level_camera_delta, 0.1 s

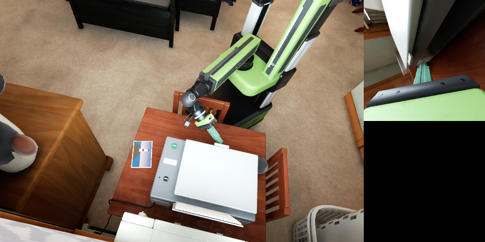R 259 927 471, 64 48 -60, -35 88 33, 0. Camera 1053, 7 85 53, 100 -8 0

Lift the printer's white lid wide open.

R495488484496504496500
